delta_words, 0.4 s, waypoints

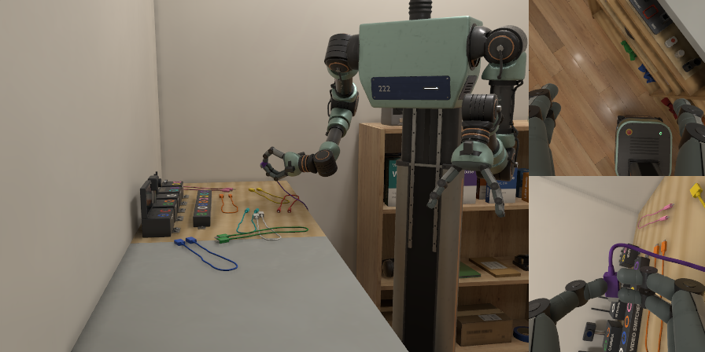R -2 286 1876, -87 9 49, 25 93 27, 10, tips 0 -18 131, 12 8 132, -12 8 132. L 451 278 1172, -22 91 -34, -83 0 55, 126, tips 0 75 145, 12 -74 147, -12 -74 147. Base. Camera 1228, 0 17 99, 100 1 0

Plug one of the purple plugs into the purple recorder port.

R up 6 tipaway 0 close 10t500523481i500482487m500482489 L up 6 tipaway 1 B500500500
